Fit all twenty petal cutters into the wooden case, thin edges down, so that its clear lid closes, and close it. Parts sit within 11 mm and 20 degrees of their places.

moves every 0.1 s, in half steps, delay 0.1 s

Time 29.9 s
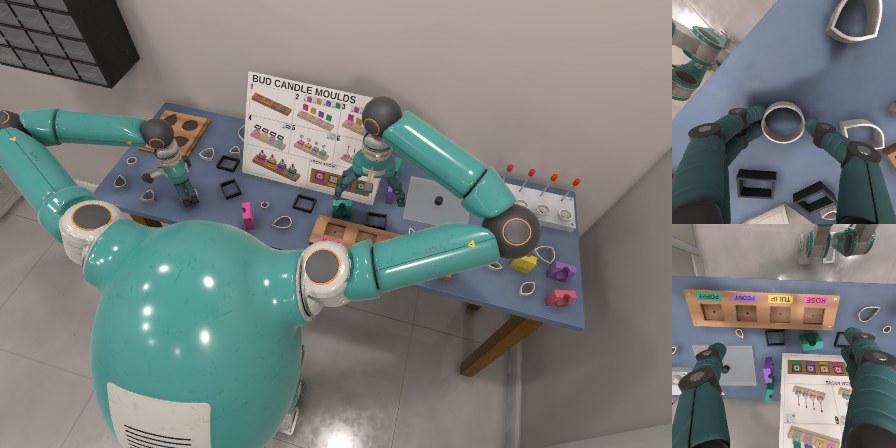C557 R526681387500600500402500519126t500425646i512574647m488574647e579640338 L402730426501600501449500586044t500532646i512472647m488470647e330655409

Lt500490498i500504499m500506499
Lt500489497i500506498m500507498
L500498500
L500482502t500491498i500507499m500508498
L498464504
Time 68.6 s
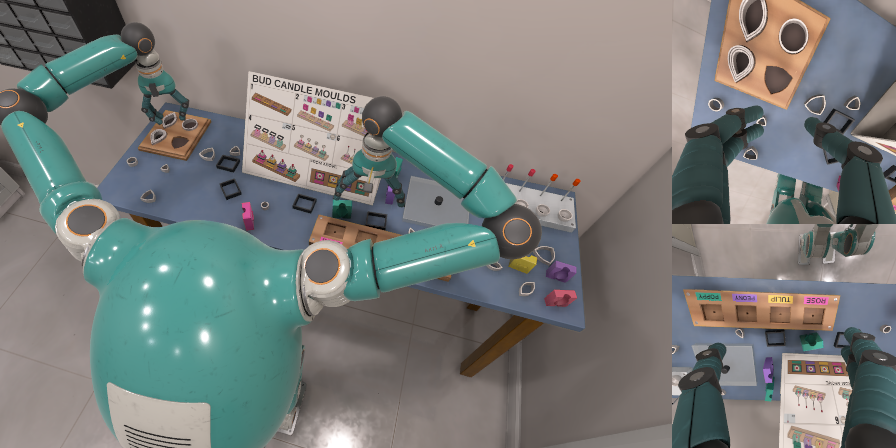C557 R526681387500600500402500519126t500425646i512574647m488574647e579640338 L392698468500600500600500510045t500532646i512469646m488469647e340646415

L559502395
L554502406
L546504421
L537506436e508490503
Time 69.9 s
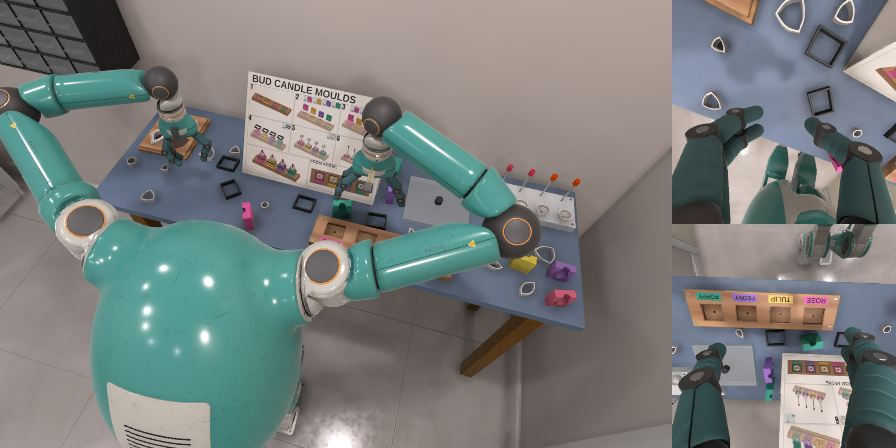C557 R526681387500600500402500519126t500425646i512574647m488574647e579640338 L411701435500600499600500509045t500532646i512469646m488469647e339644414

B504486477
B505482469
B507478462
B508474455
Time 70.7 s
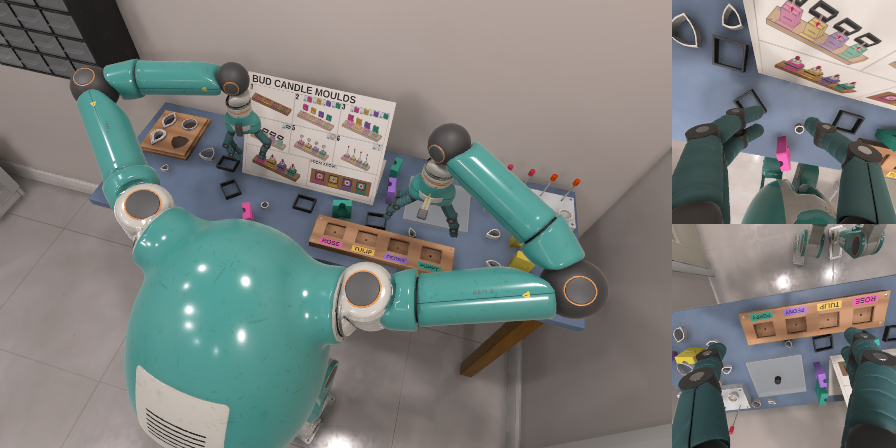C557 R557681368500600500408500540126t500425646i512574647m488574647e598640309 L454701439500600499599500488045t500532646i512469646m488469647e380644434

B510462435
B510461433
B510461432
B510462433
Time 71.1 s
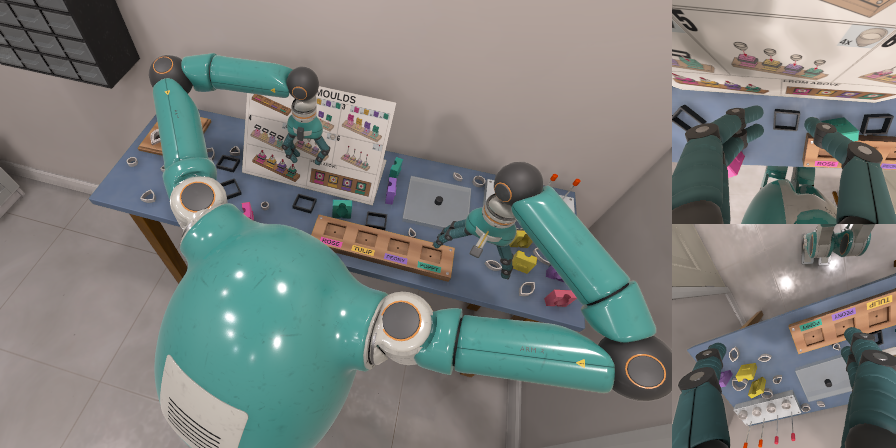C557 R580681346500600500417500556126t500425646i512574647m488574647e610640279 L493701435500600499595500469045t500532646i512469646m488469647e419644444

B510463436
B510464438
B509466441
B508469446
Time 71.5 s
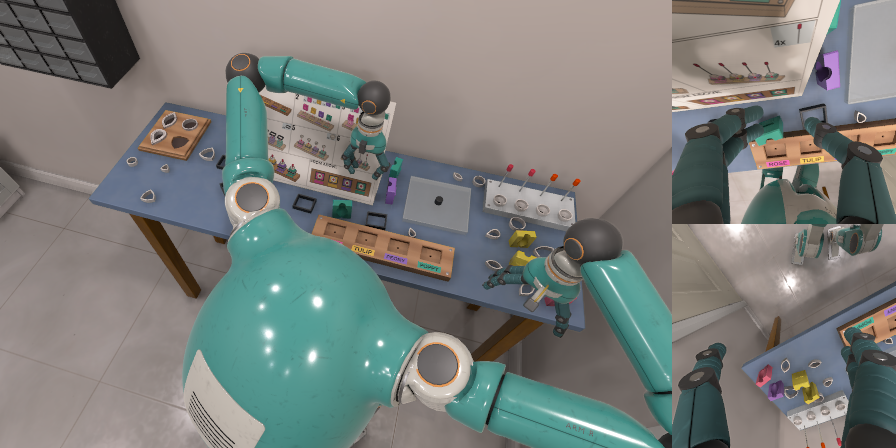C557 R600681318500600500430500571126t500425646i512574647m488574647e616640248 L532701423500600499587500452045t500532646i512469646m488469647e461644446

B508472452
B507476458
B506479463
B505484471
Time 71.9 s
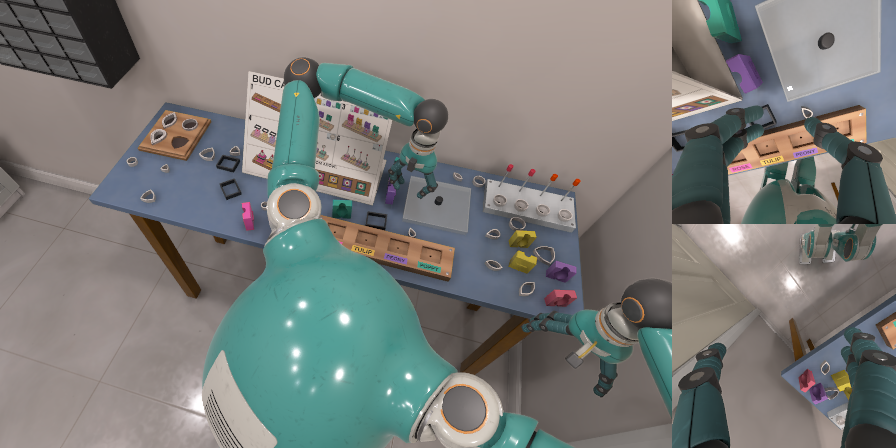C557 R610681295500600500441500581126t500425646i512574647m488574647e616640223 L559701409499600499579500439045t500532646i512469646m488469647e492644443

B504488479
B502493487
B501497494
hold
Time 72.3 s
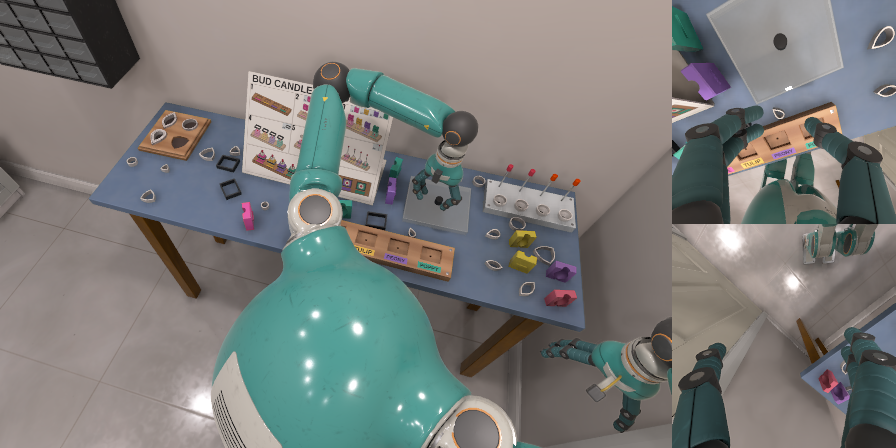C557 R614681284500600500447500585126t500425646i512574647m488574647e614640212 L570701401499600499575500434045t500532646i512469646m488469647e506644439

hold
hold
hold
hold
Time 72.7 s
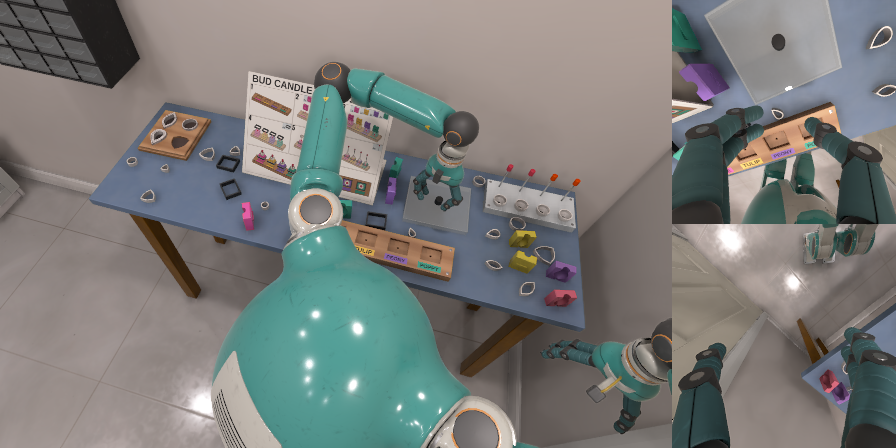C557 R614681284500600500447500585126t500425646i512574647m488574647e614640212 L570701401500600499575500434045t500532646i512469646m488469647e506644439

L520504502500496500500
L541508504500486500500
L557510504500464500500
L565510505500438500500
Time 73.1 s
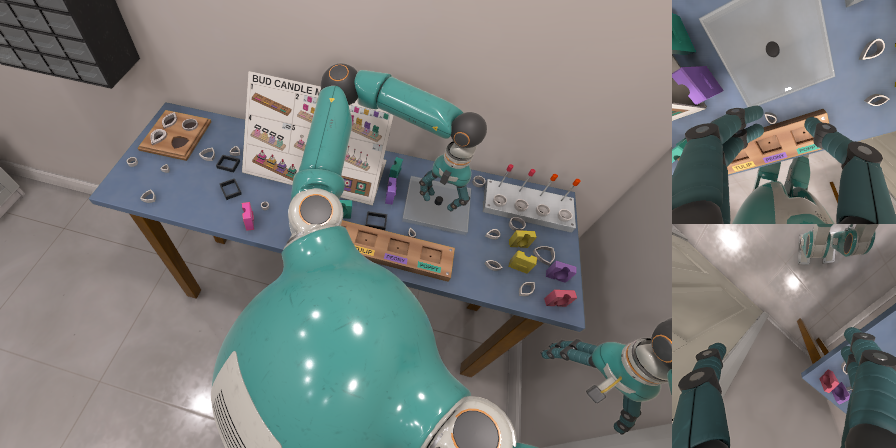C557 R614681284500600500447500585126t500425646i512574647m488574647e614640212 L576702401499600499580500440045t500532646i512469646m488469647e510644439

L565510505500418500500
L561510506500406498500e545496485
L557510504500400498500e542494483
L555508504500398498500e541496484
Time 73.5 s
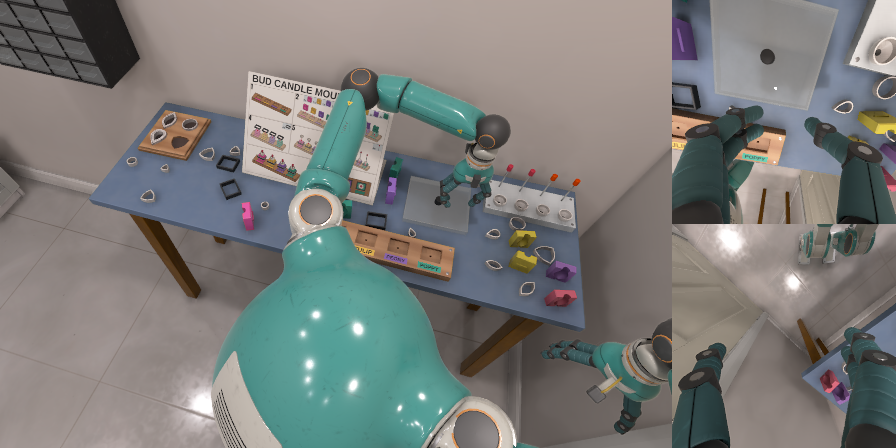C557 R614681284500600500447500585126t500425646i512574647m488574647e614640212 L589704402500600499600500497045t500532646i512469646m488469647e521645436

L555508504500398500500e542496481
L557508504500398500500
L557508504500398498500
L557510504500398498500
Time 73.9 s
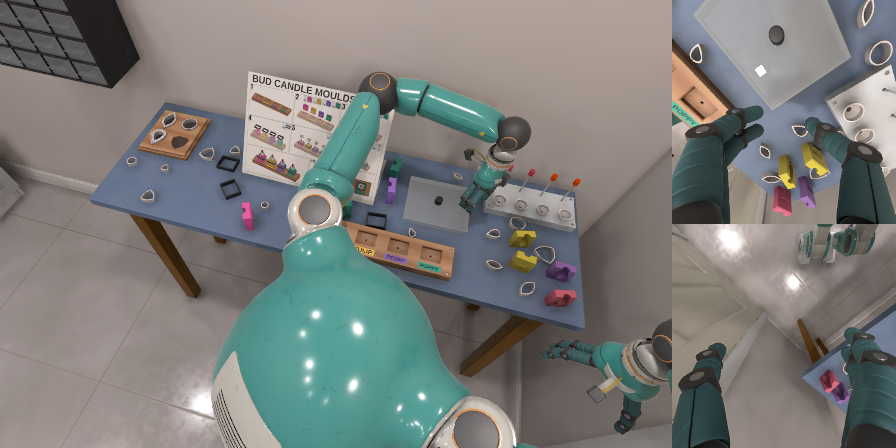C557 R614681284500600500447500585126t500425646i512574647m488574647e614640212 L602706403500600499574500567045t500532646i512469646m488469647e531644432

L555510504500400500500
L557510504500398500500
L555510504500398498500
L555510504500398498500
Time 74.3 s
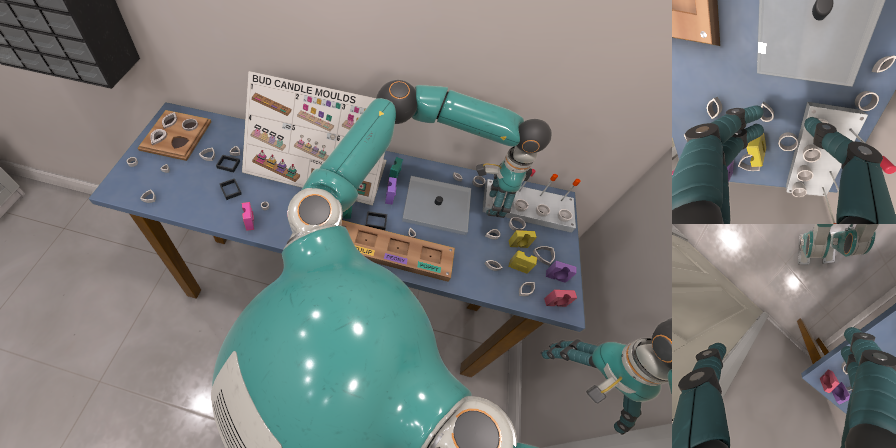C557 R614681284500600500447500585126t500425646i512574647m488574647e614640212 L614708404501600500509500600045t500532646i512469646m488469647e541645427

L555510504500398500500e548498461
L557508504500402500500
L555508504500410500500
L553512504500422500500
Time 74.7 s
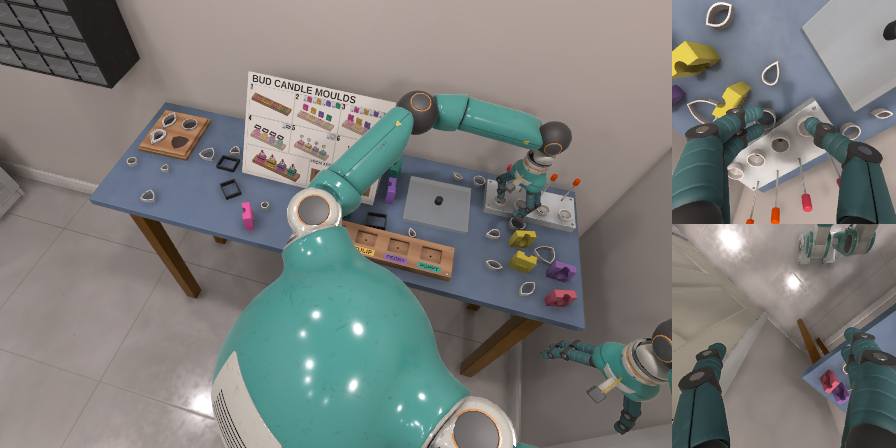C557 R614681284500600500447500585126t500425646i512574647m488574647e614640212 L626710405500600501439500580045t500532646i512469646m488469647e551646419

L551514505500442500500
L549516503502460498500
L532518503502478498500
L514520503
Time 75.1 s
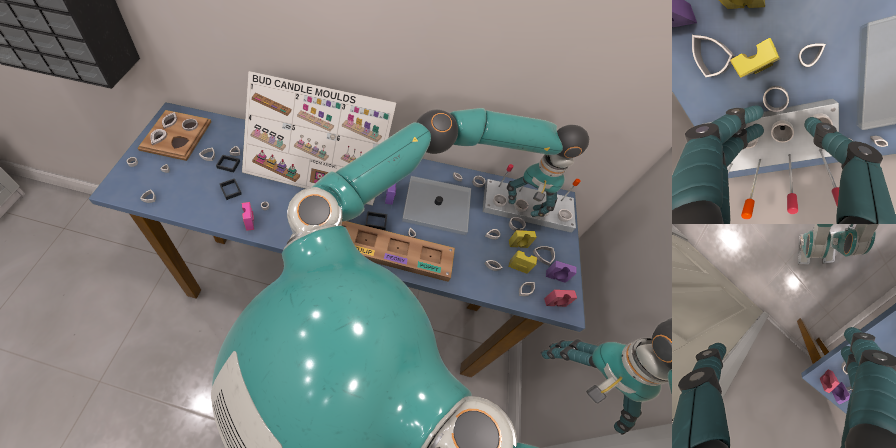C557 R614681284500600500447500585126t500425646i512574647m488574647e614640212 L636714406500600501413499550045t500532646i512469646m488469647e561650409

L504516502
L502508500500500500500
hold
L500502500
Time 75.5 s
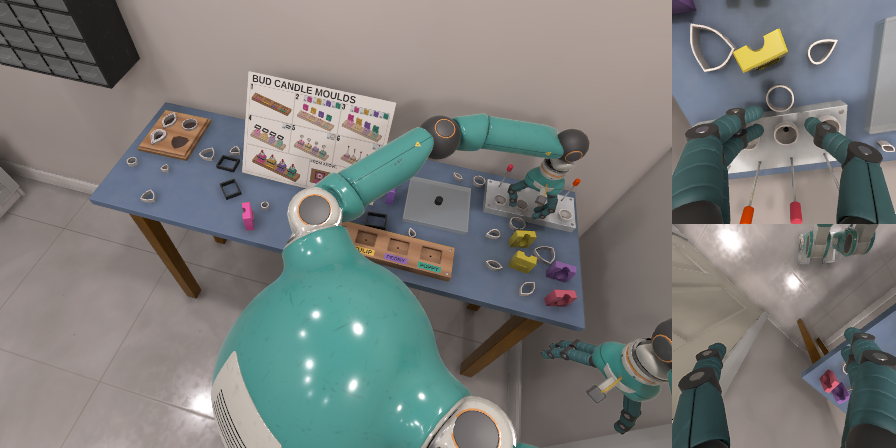C557 R614681284500600500447500585126t500425646i512574647m488574647e614640212 L637716406500600501413500549045t500532646i512469646m488469647e562653407

hold
hold
hold
L500528496
L499552492
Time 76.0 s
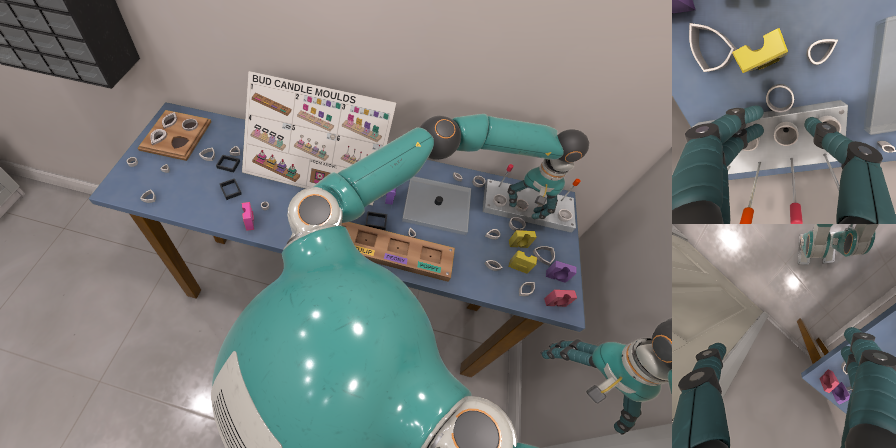C557 R614681284500600500447500585126t500425646i512574647m488574647e614640212 L637717406500600501413500549045t500532646i512469646m488469647e562653407

L499546490
L499522490
L499516488
L499518490
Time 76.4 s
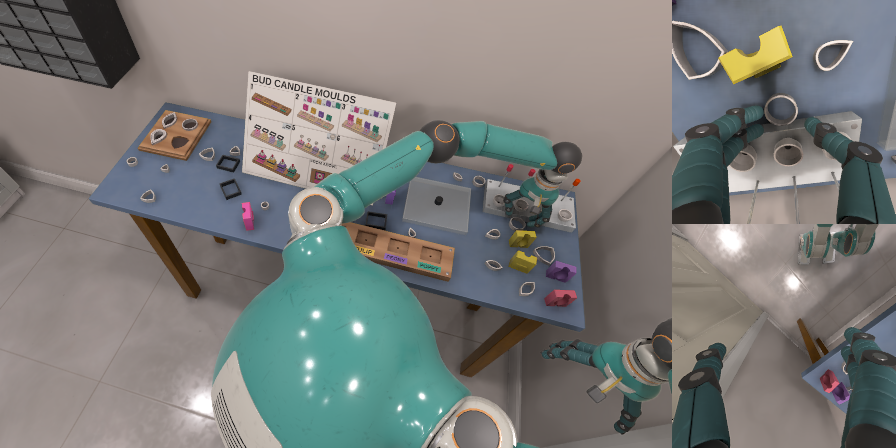C557 R614681284500600500447500585126t500425646i512574647m488574647e614640212 L637725405500600501413499549045t500532646i512469646m488469647e563656407

L499520494
L500520498
L500518500
L500512500
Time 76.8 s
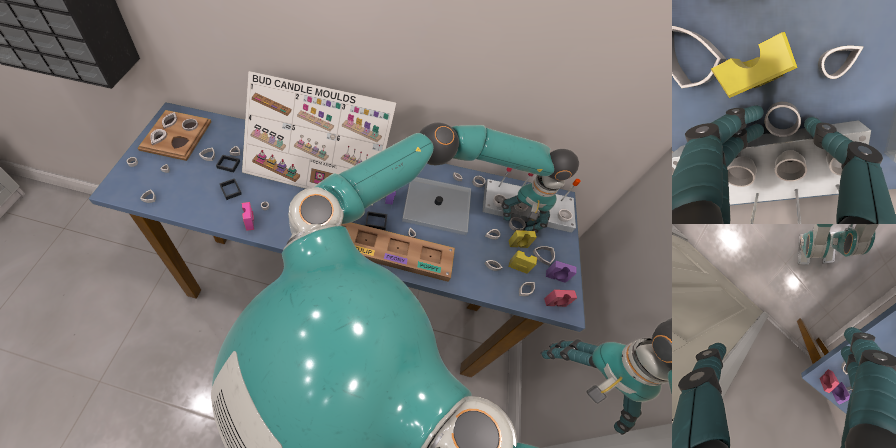C557 R614681284500600500447500585126t500425646i512574647m488574647e614640212 L637729403500600501413499549045t500532646i512469646m488469647e563658407

hold
hold
hold
Lt500495500i500505500m500505500
hold
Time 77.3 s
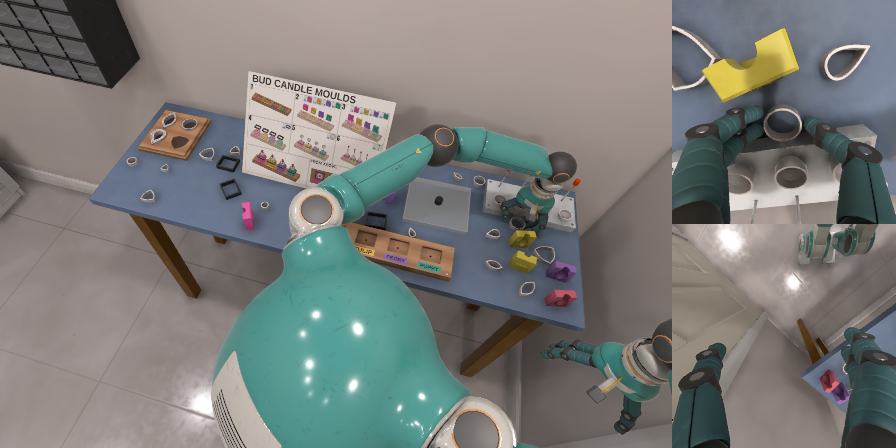C557 R614681284500600500447500585126t500425646i512574647m488574647e614640212 L637730403500600501413500549045t500532646i512470646m488469647e563659407

Lt500495500m500505500
Lt500498500i500505500m500501500
Lt500500499i500505500
Li500501500
Lt500495499i500501499m500503499
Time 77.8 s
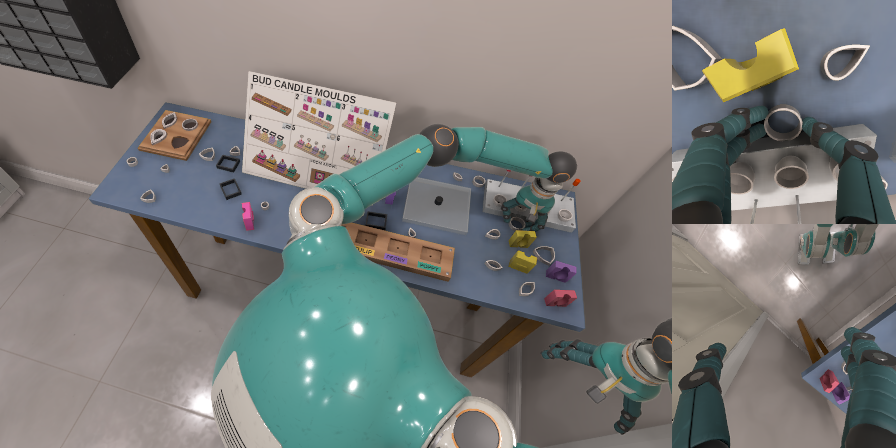C557 R614681284500600500447500585126t500425646i512574647m488574647e614640212 L637730403500600501413500549037t500528646i512475647m488473647e563659407

Lt500491499i500503499m500505499
Lt500494499i500502499m500503499
Li500503499m500504499
Lt500495499i500504499m500505499
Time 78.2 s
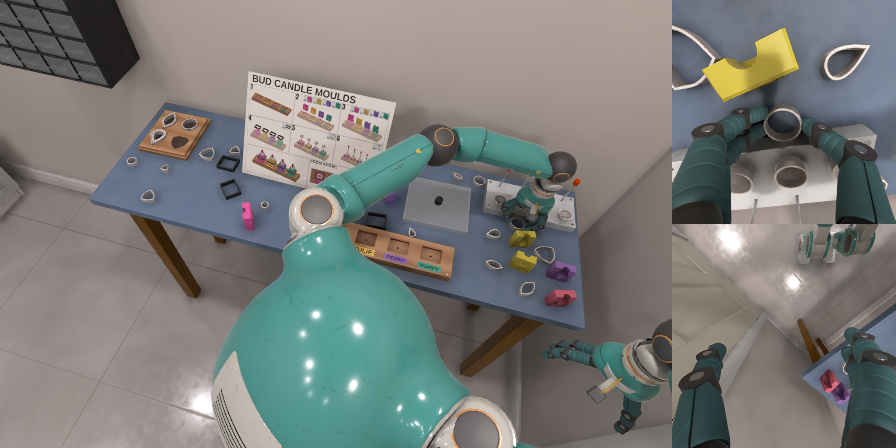C557 R614681284500600500447500585126t500425646i512574647m488574647e614640212 L637730403500600501413500549036t500527645i512475646m488473647e563659407

Lt500494499m500506499
hold
L500490500t500493498i500505499
L500472500m500506499
L494448501500508500500
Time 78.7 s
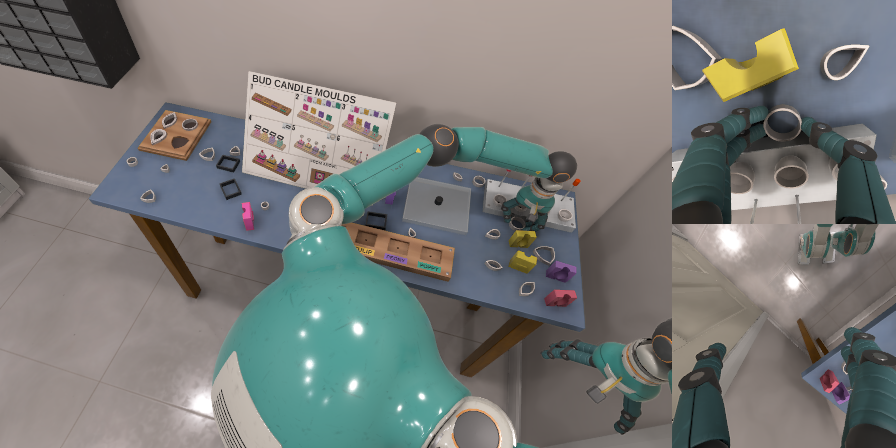C557 R614681284500600500447500585126t500425646i512574647m488574647e614640212 L637730403500600501413499549035t500527646i512475646m488473647e563659407

L486432499500520500500
L474422501500536500500m500507498
L458422498500552500500t500493498
L444438500500558500500
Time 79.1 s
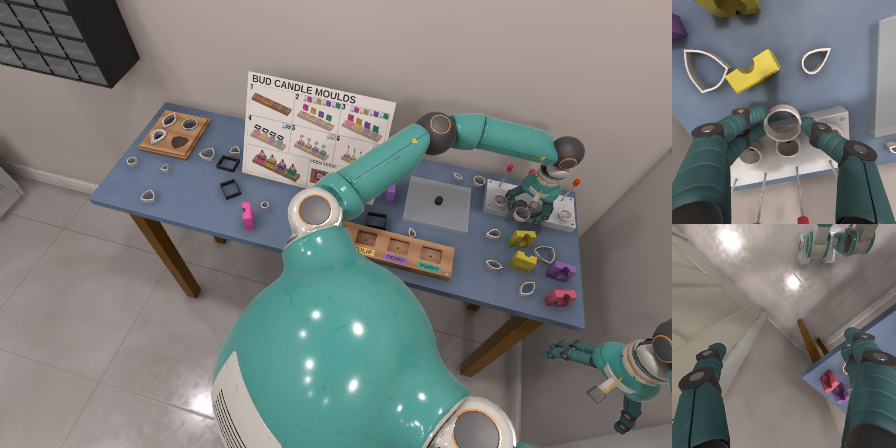C557 R614681284500600500447500585126t500425646i512574647m488574647e614640212 L634716403500600501421500561035t500526645i512475646m488473647e559651410

L434466499500554500500t500492498i500506499
L434494499500548502500m500508499
L442512500500538502500
L458524500498526502500
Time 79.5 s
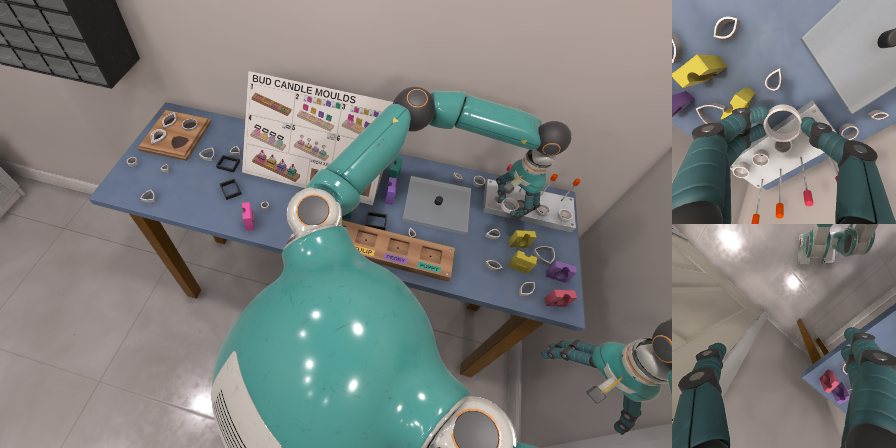C557 R614681284500600500447500585126t500425646i512574647m488574647e614640212 L621708403501600501451500587035t500526645i512475646m488473646e548644421

L476530501498516500500
L490526499
hold
hold
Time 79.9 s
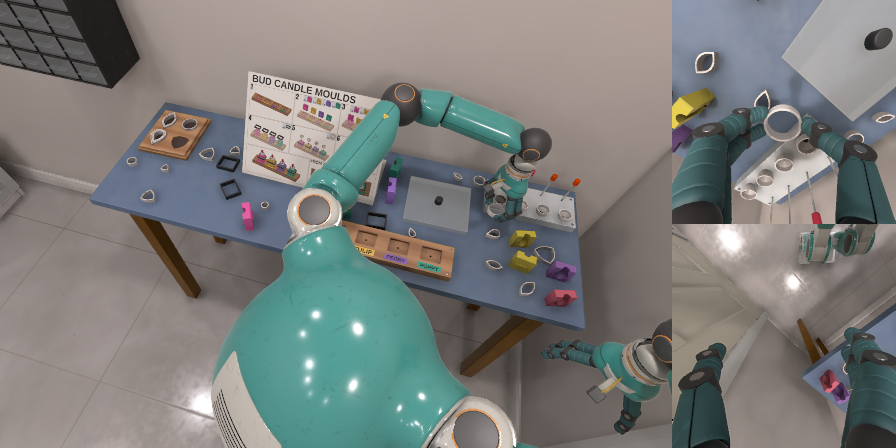C557 R614681284500600500447500585126t500425646i512574647m488574647e614640212 L614713403501600500464500593035t500526645i512475646m488473647e543646425

L500500500
hold
B498502500
B491508500
B482517500
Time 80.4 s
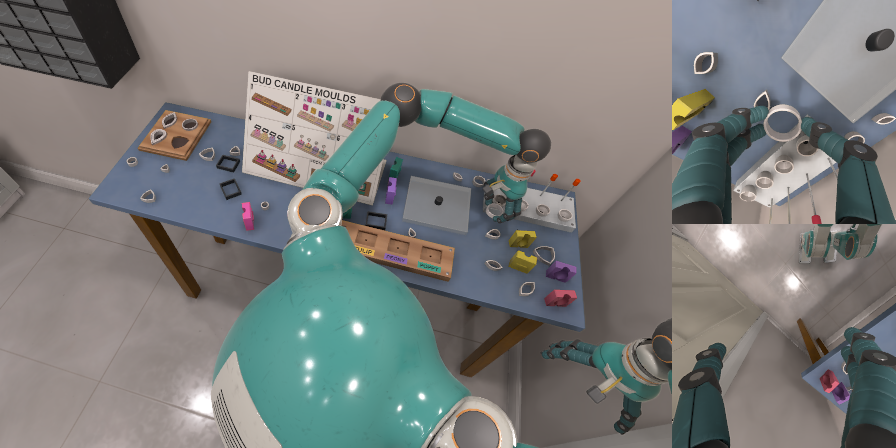C557 R614681284500600500447500585126t500425646i512574647m488574647e614640212 L614713403501600500463500593035t500526645i512475646m488473647e542646425

L494498503 B473524500
B467529501
B466530501
B469529500
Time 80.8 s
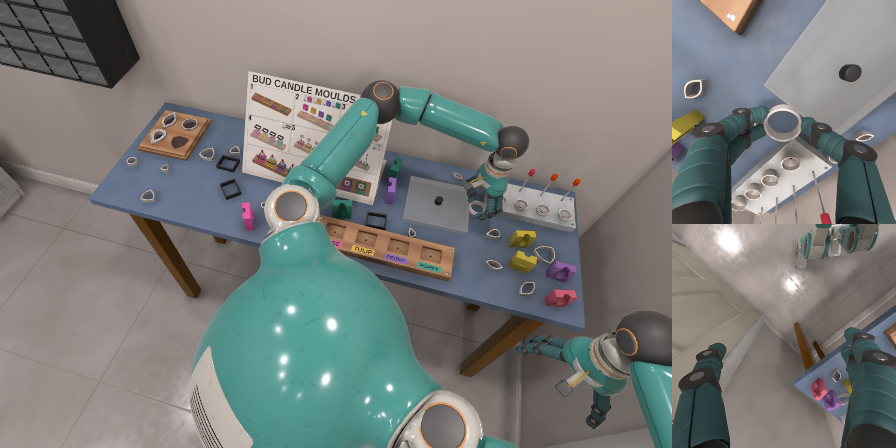C557 R600681287500600500447500585126t500425646i512574647m488574647e600640214 L600714406501600500463500593035t500526645i512475646m488473647e529646428

B473525500
B480518500
B489509500
hold
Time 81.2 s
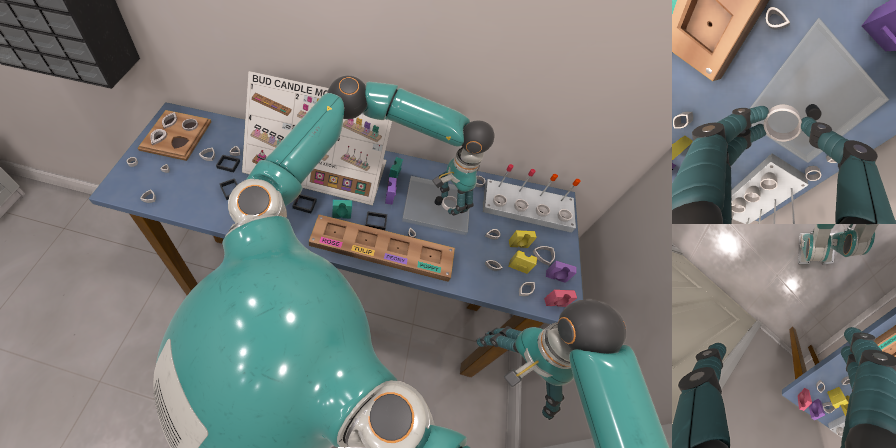C557 R584681290500600500447500585126t500425646i512574647m488574647e585640217 L584713409501600500463500593035t500526645i512475646m488473647e513646431

hold
hold
hold
hold
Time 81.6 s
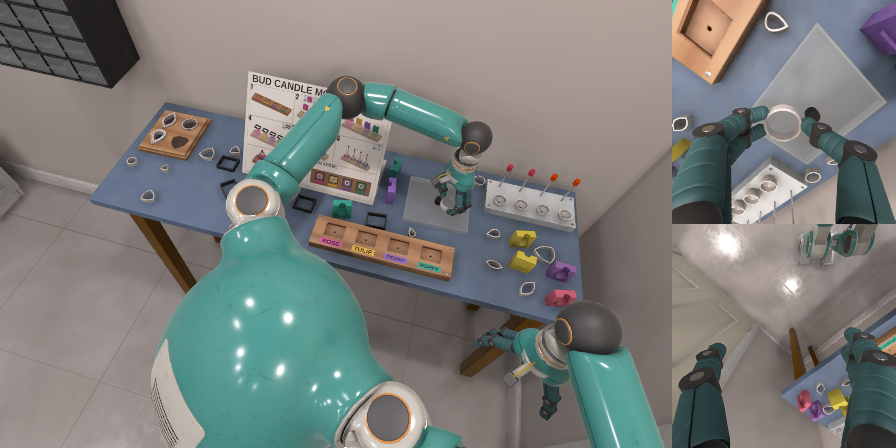C557 R584681290500600500447500585126t500425646i512574647m488574647e584640217 L584714409501600500463500593035t500526645i512475646m488473647e512646431

hold
hold
L500484500
L498466500
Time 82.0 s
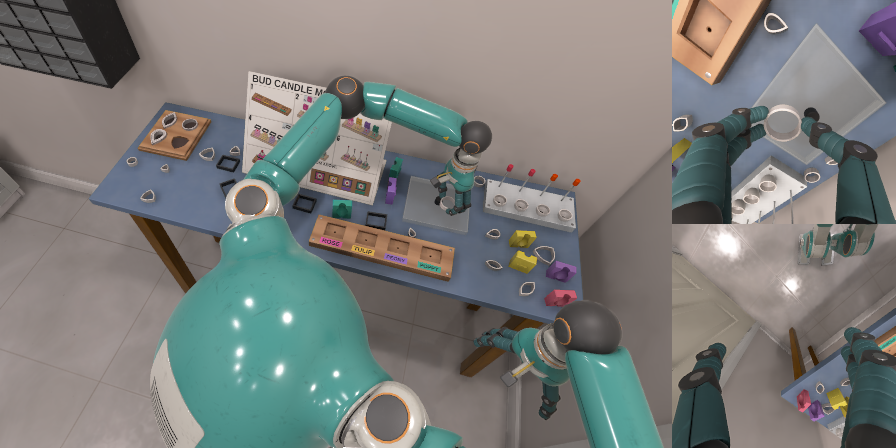C557 R584681290500600500447500585126t500425646i512574647m488574647e584640217 L584713409501600500463500593035t500526645i512475646m488473647e512646431

L494450501500502500500
L488444499500504500500
L478454498500506500500
L472470499500506500500
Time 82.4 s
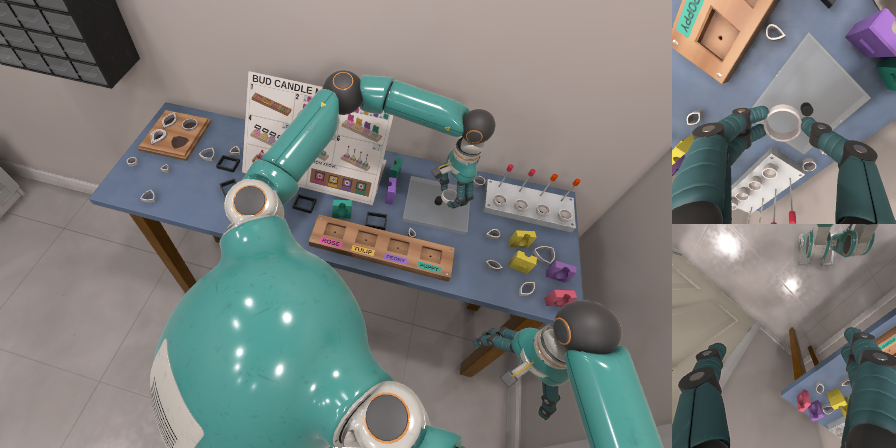C557 R583681290500600500447500585126t500425646i512574647m488574647e584640217 L582704409501600500464500593035t500526645i512475646m488473647e510642431

L470486501
L476496499
L486502499500502502500
hold
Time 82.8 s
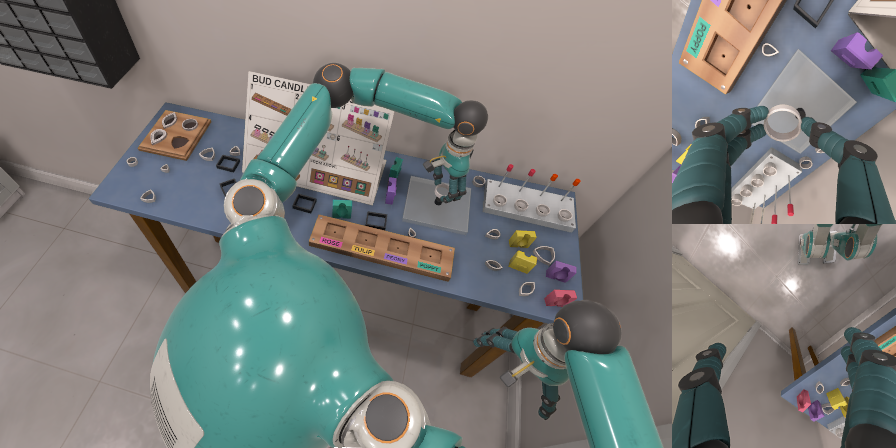C557 R583681290500600500447500585126t500425646i512574647m488574647e584640217 L577700409501600500467500594035t500526645i512475646m488473647e505640433

hold
hold
B496501505
B485506519
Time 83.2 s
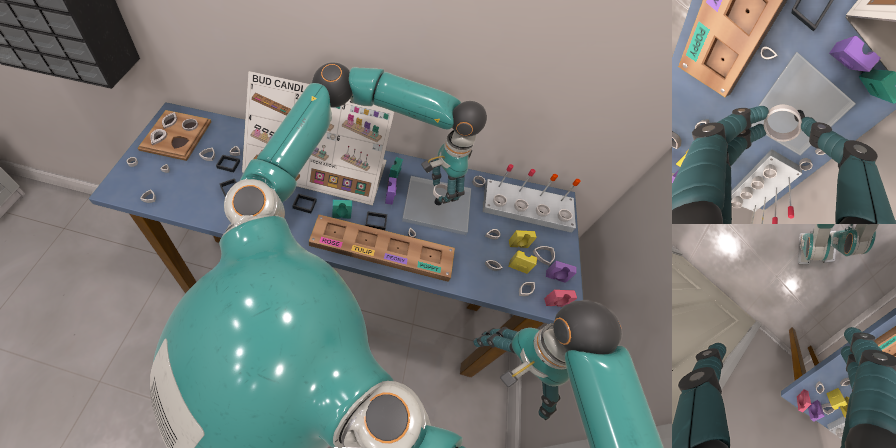C557 R583681290500600500447500585126t500425646i512574647m488574647e584640217 L576700409501600500468500595035t500526645i512475646m488473647e505640433

B471512537
B460515549
B457516552
L500498496500500498500 B463514544
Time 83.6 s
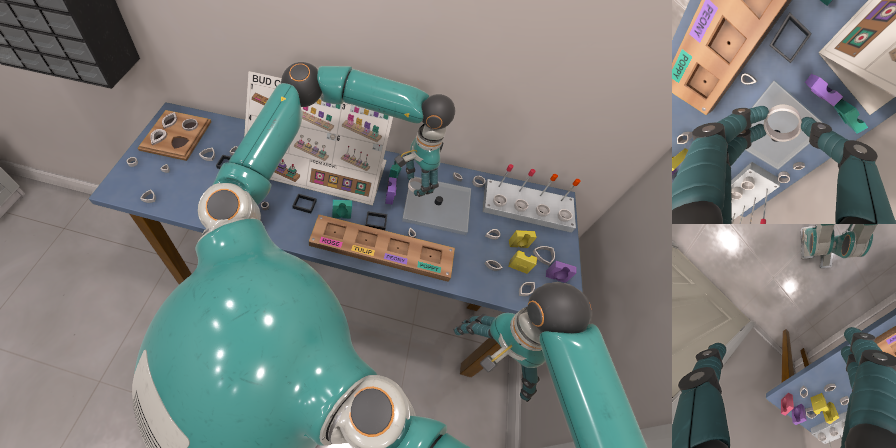C557 R574681298499600500440500580126t500425646i512574647m488574647e581640226 L555700416500600500459500591035t500526645i512475646m488473647e482640433

B478509527
L508504501
hold
hold
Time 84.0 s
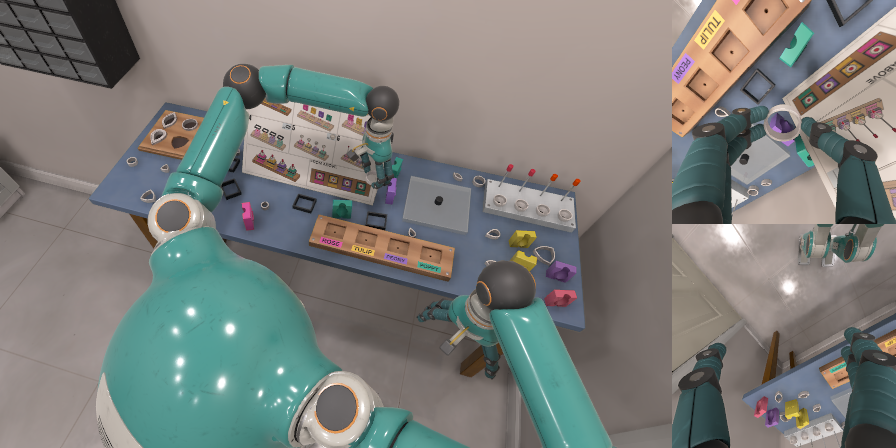C557 R561681304500600500433500574126t500425646i512574647m488574647e576640233 L532700419502600500451501587035t500526645i512475646m488473647e459640431

hold
hold
hold
hold
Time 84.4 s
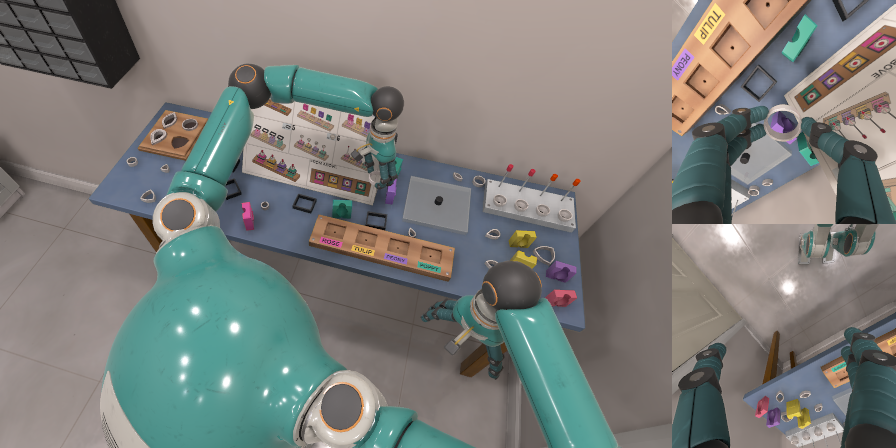C557 R563681304500600500433500574126t500425646i512574647m488574647e576640233 L534700419501600500451500587035t500526645i512475646m488473647e460640431

L482502500
L456504499
L426508500
L403510500
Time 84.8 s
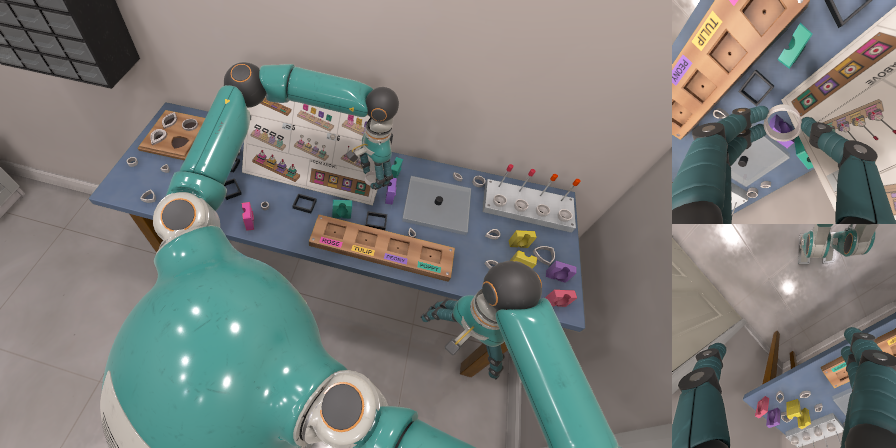C557 R563681304500600500433500574126t500425646i512574647m488574647e576640233 L530701419501600500451500587035t500526645i512475646m488473647e456640433

L383512500
L373514501
L368514506
L366514508
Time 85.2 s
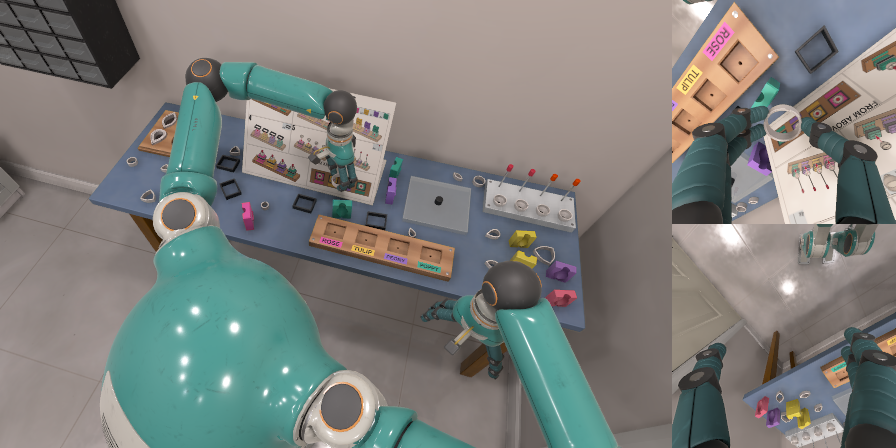C557 R563681304500600500433500574126t500425646i512574647m488574647e576640233 L506703419502600501451500587035t500526645i512475646m488473647e433641436

L369514512
L371514516m500508497
L371514520
L370514526
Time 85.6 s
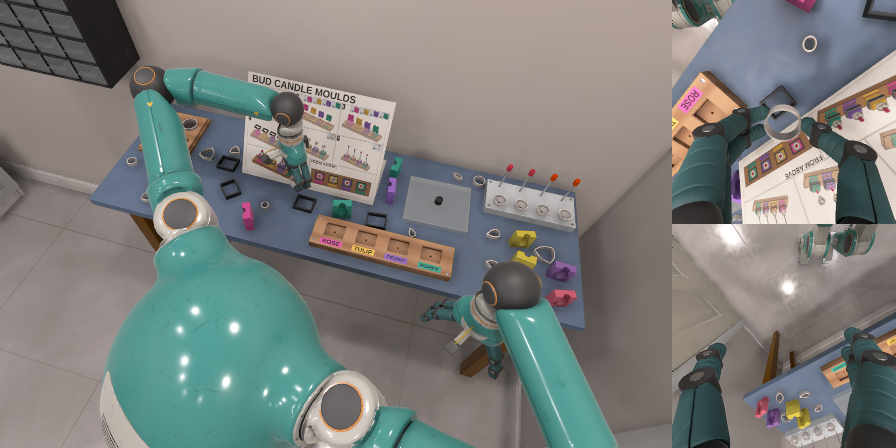C557 R563681304500600500433500574126t500425646i512574647m488574647e576640233 L478706422502600500451501587035t500527645i512476646m488474647e403643431

L371512536500496502500e377520418
L376512545500490502500e392524415
L381514557500484500500e415522416
L391514568500478500500e440512430
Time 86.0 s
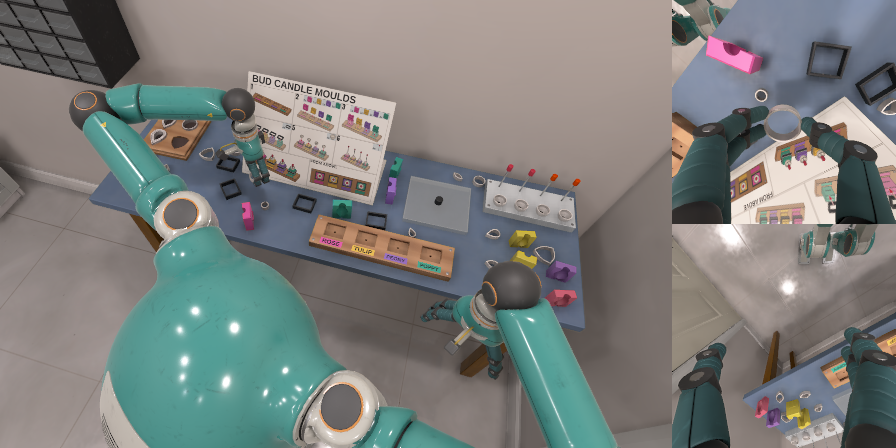C557 R563681304500600500433500574126t500425646i512574647m488574647e576640233 L450709429502600500448500586035t500527645i512476646m488474646e376648414

L398512581500476502500e461510450
L403512589500476502500e479502468
L407514594500476502500e490500485
L412512598500476502500
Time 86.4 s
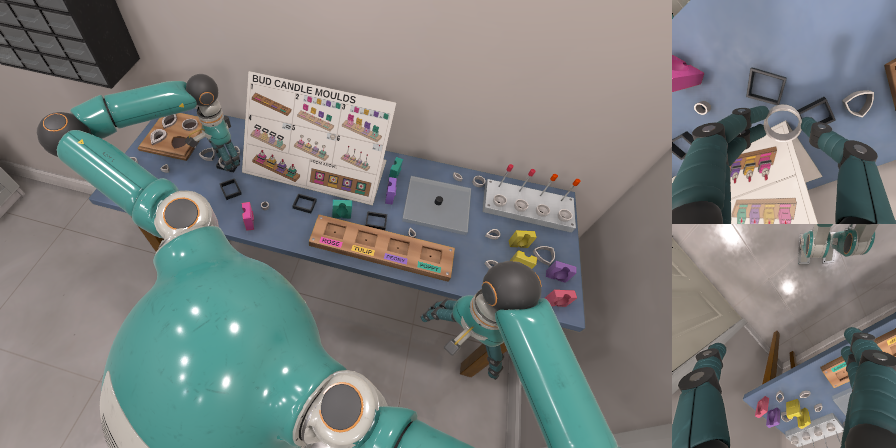C557 R563681304500600500433500574126t500425646i512574647m488574647e576640233 L428711446502600500435501576035t500527645i512476646m488474646e366650402

L416512603502474500500e510500515
L421514605502474500500e517502526
L423514605502476500500e528498539
L429512604502476502500e537496548
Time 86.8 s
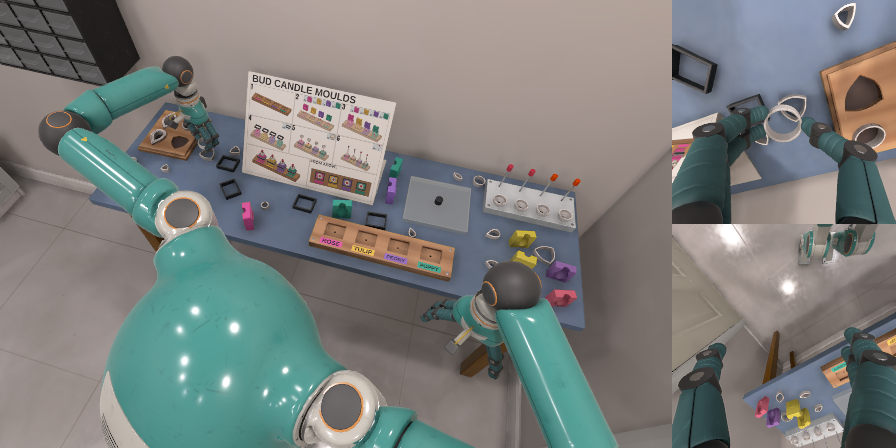C557 R563681304500600500433500574126t500425646i512574647m488574647e576640233 L408714467502600500422501562035t500527645i512476646m488474646e367650404

L438510597502480502500e544498554
L447510588502486500500
L458514575502492500500
L468516558500496502500
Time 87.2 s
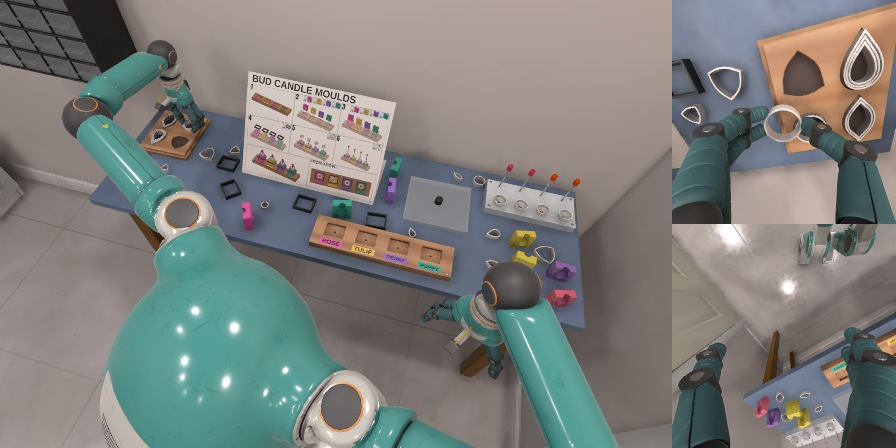C557 R563681304500600500433500574126t500425646i512574647m488574647e576640233 L394717487501600500414501550035t500527645i512476646m488474646e376649415

L482520536502498502500
L494520517
L499516506
hold
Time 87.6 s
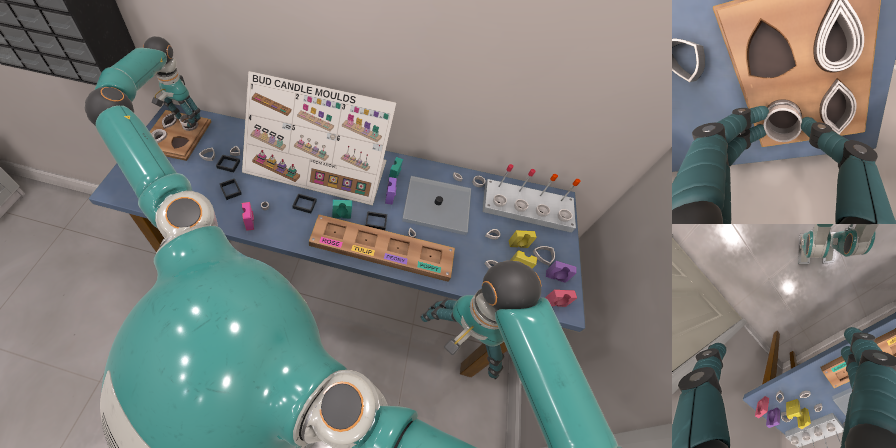C557 R563681304500600500433500574126t500425646i512574647m488574647e576640233 L389721496501600501413500549035t500527645i512476646m488474646e384649422

L502502500
hold
hold
hold
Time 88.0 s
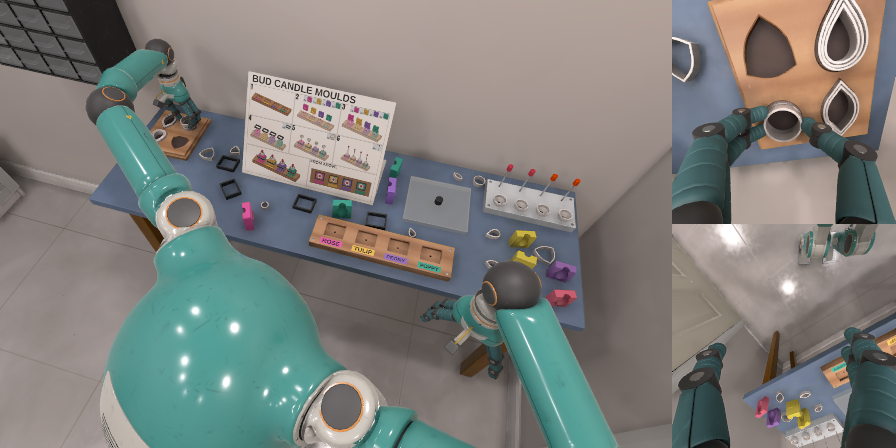C557 R563681304500600500433500574126t500425646i512574647m488574647e576640233 L389722496501600501413500549035t500527645i512476646m488474646e384649422

hold
L500502504
L501502506
L503504506
L500506504
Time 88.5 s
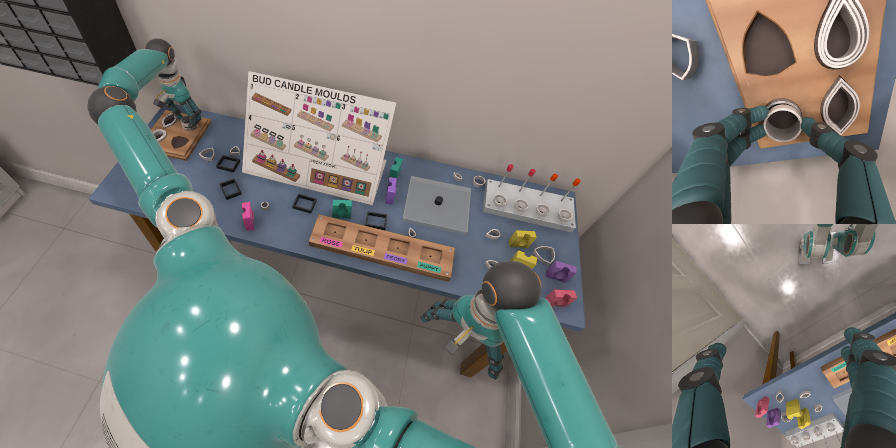C557 R563681304500600500433500574126t500425646i512574647m488574647e576640233 L389722497501600501413500549035t500527645i512476646m488474646e385649423

L500508502
L500508500
L500506500
L500504500
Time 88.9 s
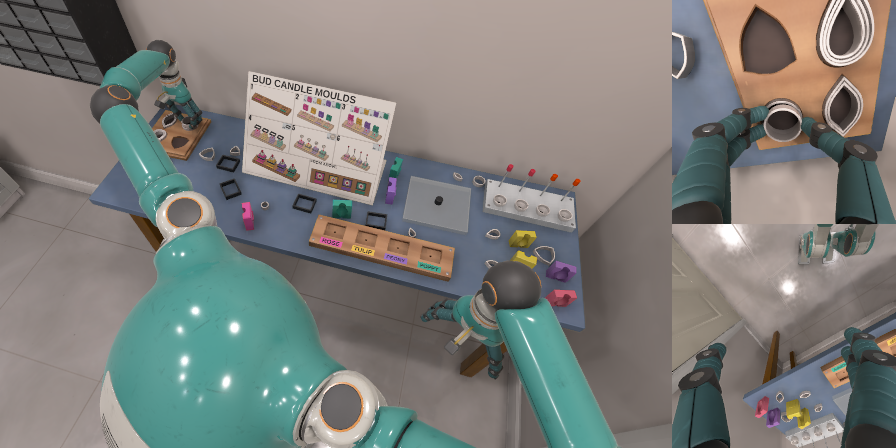C557 R563681304500600500433500574126t500425646i512574647m488574647e576640233 L389724497501600501413500549035t500527645i512476646m488474646e386649423

hold
hold
L500502498
L502500498
L502498498
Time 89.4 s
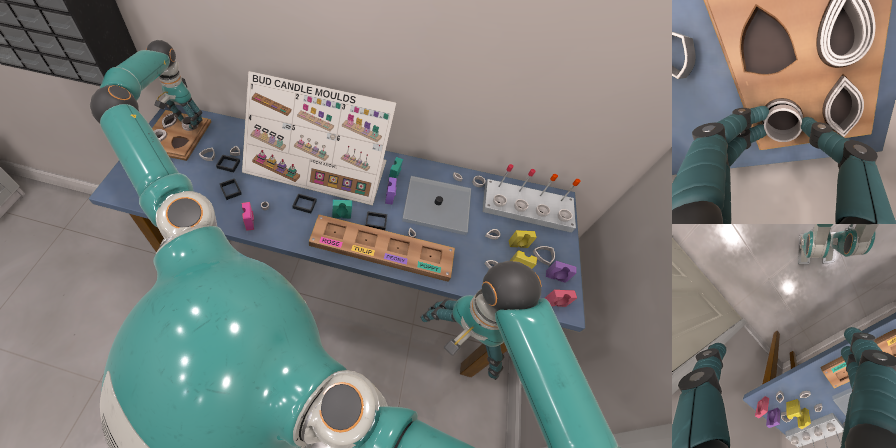C557 R563681304500600500433500574126t500425646i512574647m488574647e576640233 L389724497501600501413500549035t500527645i512476646m488474646e386649423

hold
hold
hold
L500502500t500496499i500503499m500504499
Lt500501500i500501500m500501500
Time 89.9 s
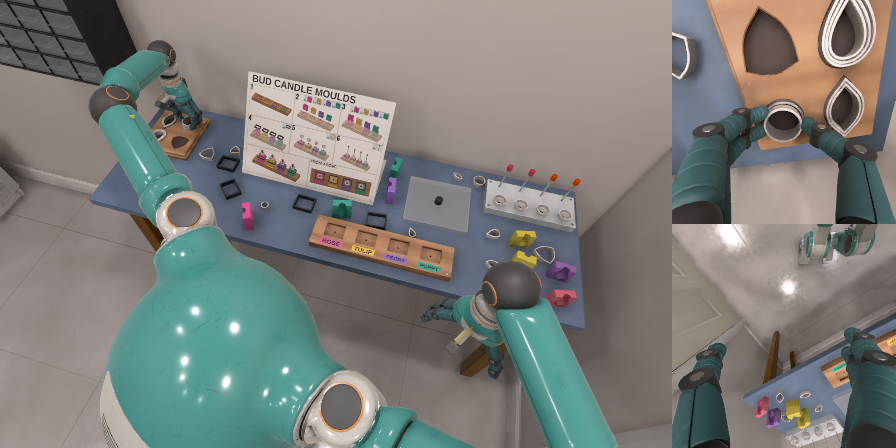C557 R563681304500600500433500574126t500425646i512574647m488574647e576640233 L389723497501600501413500549035t500527645i512476646m488474646e385649423

Lt500502500i500498500m500499500
L500498500t500502500i500497500m500497500
L500496500t500503500i500495500m500496500
L500490500t500505500i500493500m500494500
L500474498m500496500
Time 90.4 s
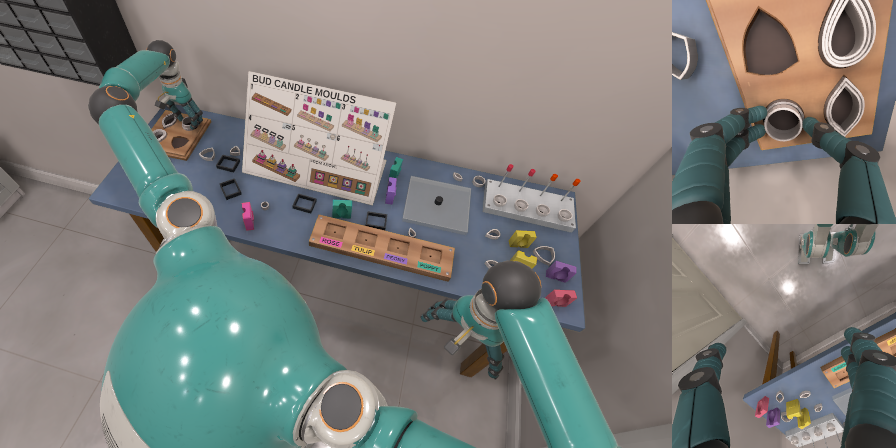C557 R563681304500600500433500574126t500425646i512574647m488574647e576640233 L389723497501600501413500549041t500530646i512473646m488471646e385649423

L503460494
L518462476
L532472456
L549484430e447506451
